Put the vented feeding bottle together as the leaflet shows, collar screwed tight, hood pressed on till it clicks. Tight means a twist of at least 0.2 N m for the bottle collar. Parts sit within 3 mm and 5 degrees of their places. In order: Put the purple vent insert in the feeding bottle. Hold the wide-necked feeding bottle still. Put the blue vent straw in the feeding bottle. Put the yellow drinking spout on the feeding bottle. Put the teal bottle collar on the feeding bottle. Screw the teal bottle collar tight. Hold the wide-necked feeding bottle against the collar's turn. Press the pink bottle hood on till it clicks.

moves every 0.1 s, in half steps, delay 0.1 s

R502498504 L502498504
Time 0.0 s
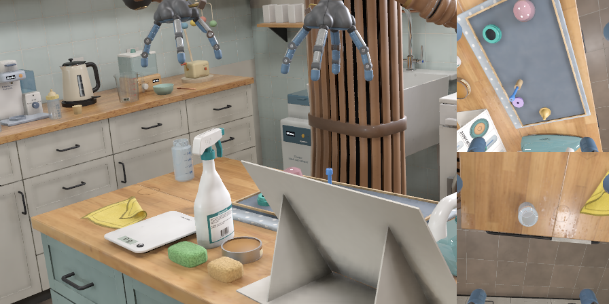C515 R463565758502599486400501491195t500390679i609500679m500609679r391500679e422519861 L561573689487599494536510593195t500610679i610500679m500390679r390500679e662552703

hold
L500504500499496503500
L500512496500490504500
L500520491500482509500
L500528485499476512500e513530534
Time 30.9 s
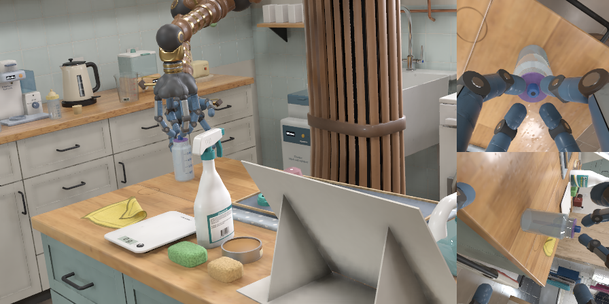C515 R461633807511542410433436462169t500405679i595500679m500594679r405500679e455541954 L456619760500600501456499590035t500528679i527500679m500473679r473500679e510526847

L549492453497500512500
L564498442494500520500
L574502435489500529500
L580504430486500533500e515538504
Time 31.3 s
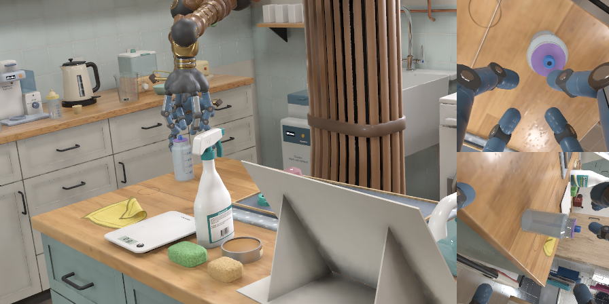C515 R461633807511542410433436462169t500405679i595500679m500594679r405500679e455541954 L465617751490600498455497589052t500536679i535500679m500464679r465500679e510527847

L588502422484498532500e511546495
L591504416481498526500e509556485
L591506412484498512500e498560463
L592504409489498501500
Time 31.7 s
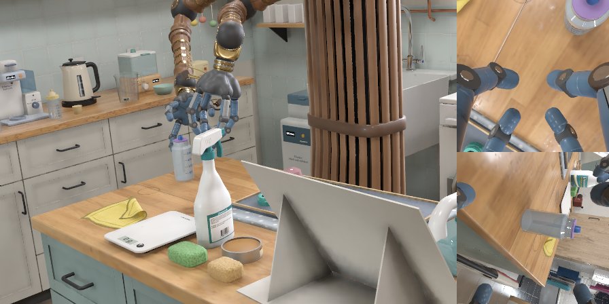C515 R461633807510542410433436462169t500405679i595500679m500594679r405500679e455541954 L484617732467593485456498590052t500536679i535500679m500464679r464500679e512540843

L592506409491496495500
L592506409492496493500
L593506411492498493500
L595504410490496492500
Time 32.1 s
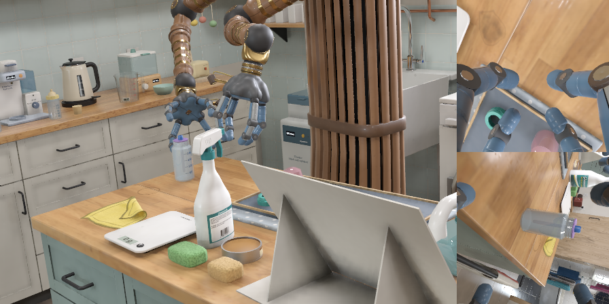C515 R461633807510542410433436462169t500405679i595500679m500594679r405500679e455541954 L501618714470593479454505589052t500536679i535500679m500464679r464500679e509549831

L593504411490496492500
L593506411492498493500
L592506409492496493500
L592506409492496493500
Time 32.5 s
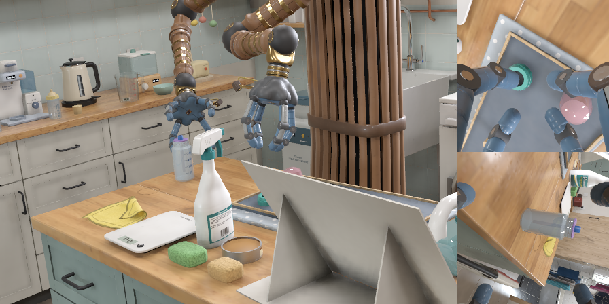C515 R461633807510542410433436462169t500405679i595500679m500594679r405500679e455541954 L524620691477593472453514587052t500536679i535500679m500464679r464500679e508564806

L592506409491498491500
L592508409491498491500e516540400
L592508409494496492500
L593510411494496492500
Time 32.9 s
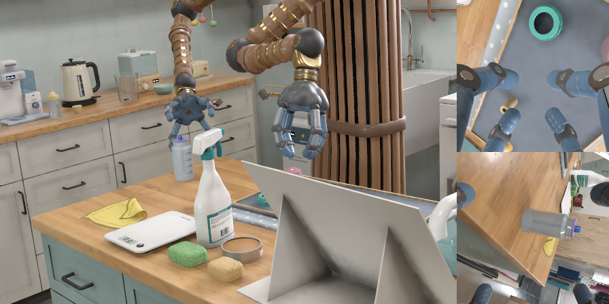C515 R461633807510542410433436462169t500405679i595500679m500594679r405500679e455541954 L542621673483593468452521585052t500536679i535500679m500464679r464500679e510572789

L593510411492496493500
L591510412494496492500
L583510418502498490500e546526404
L573510425509498491500e546516399
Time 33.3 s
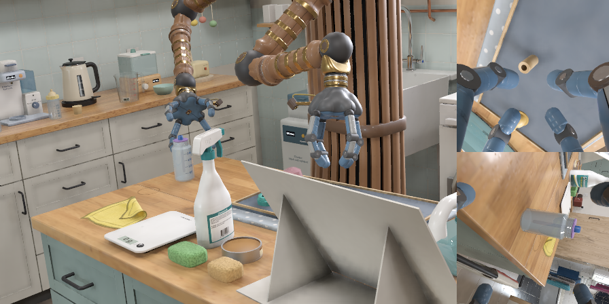C515 R461633807510542410433436462169t500405679i595500679m500594679r405500679e455541954 L564624652491593465452526583052t500536679i535500679m500464679r464500679e520581760

L564510433516498492500e537498395
L556512439523500492500e525476387
L553512443525500493500e511446380
L556514441528498494500e503416369
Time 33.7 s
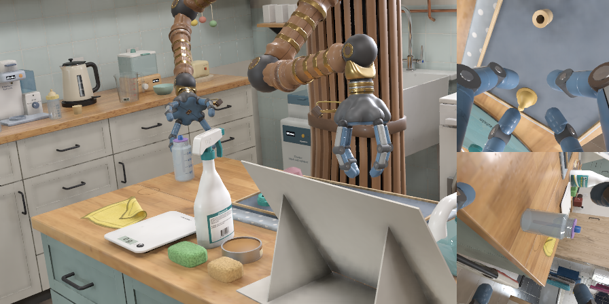C515 R461633807510542410433436462169t500405679i595500679m500594679r405500679e455541954 L577627638497598480453516587052t500536679i535500679m500464679r464500679e526575735

L559518437529498496500e521414369
L554526444521500497500e540448400
L543532458513500499500
L523532478
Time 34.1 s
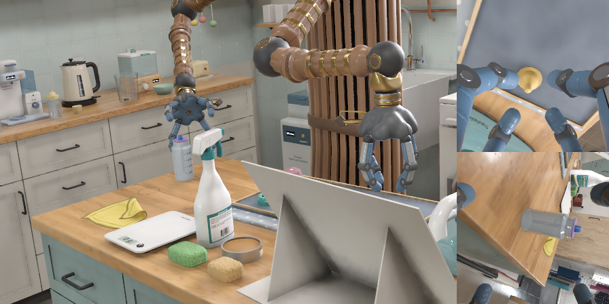C515 R461633807510542410433436462169t500405679i595500679m500594679r405500679e455541954 L589633626499600499453500588052t500536679i535500679m500464679r464500679e534563712

L506526495
L499514503
L497504503
hold
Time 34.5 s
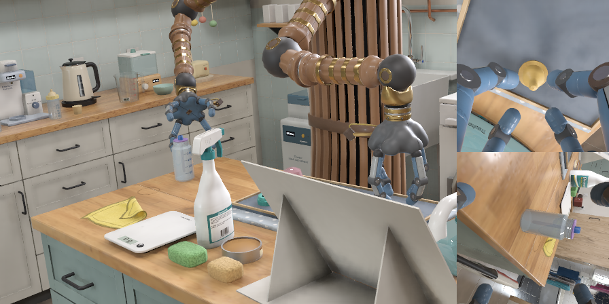C515 R461633807510542410433436462169t500405679i595500679m500594679r405500679e455541954 L591637624500600500453500588052t500536679i535500679m500464679r464500679e535564711

hold
L503506501t500498500i497500500m500502500r503500500
L501516502t500499500i497500499r502500499
L501528502t500496498i493500497m500506498r507500497
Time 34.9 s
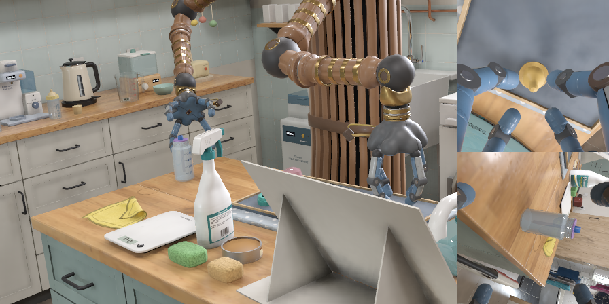C515 R461633807510542410433436462169t500405679i595500679m500594679r405500679e455541954 L591638624500600500453500588051t500535679i534500679m500465679r466500679e536565712

L501534502t500497500i498500500m500503500r502500500
L501536502t500498499i496500499m500503499r503500499
L501534502t500496499i494500498m500506498r506500498
L503526501t500501500i501500500m500499500r499500500
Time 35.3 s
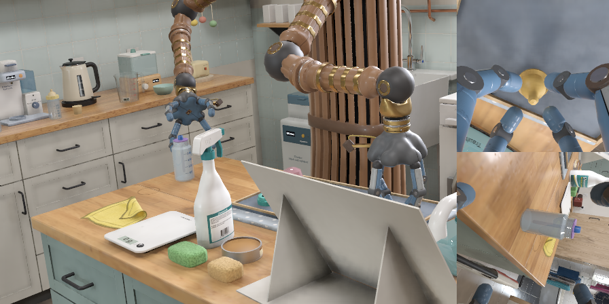C515 R461633807510542410433436462169t500405679i595500679m500594679r405500679e455541954 L591646624500600500453500588043t500532678i530500678m500469678r469500678e537568713

L503516501t500499500i498500499m500503499r502500499
L501508502t500502502i504500502m500497502r496500502
Lt500500501i499500500m500501500r501500500
Lt500496498i495500498m500505498r505500498
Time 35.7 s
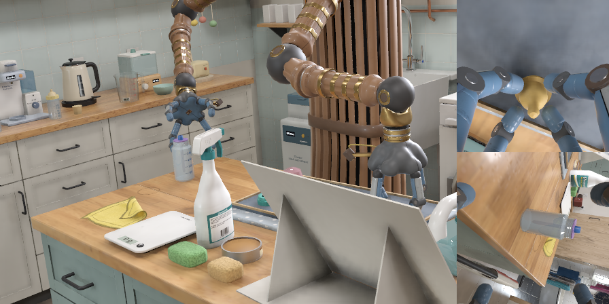C515 R461633807510542410433436462169t500405679i595500679m500594679r405500679e455541954 L591650624500600500453500588042t500532678i529500678m500470678r470500678e538569713

Lt500498500i500500501m500501501r500500501
Lt500497501i499500502m500501502r501500502
Li499500502m500501502r500500502
Lt500496501i496500501m500504501r504500501
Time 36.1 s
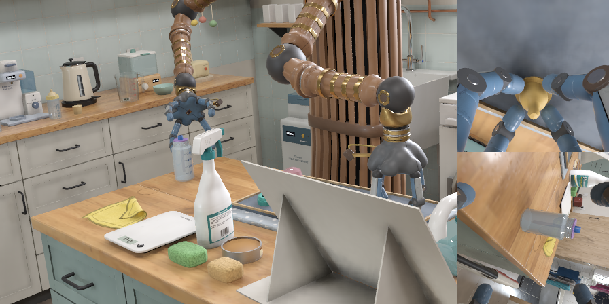C515 R461633807510542410433436462169t500405679i595500679m500594679r405500679e455541954 L591650624500600500453500588037t500529679i528500679m500471679r471500679e538569713

Lt500495500i495500500m500505500r505500500
Lt500494500i494500500m500506500r505500500
Lt500498499i498500499m500502499r502500499
Lt500496498i494500497m500506497r506500497
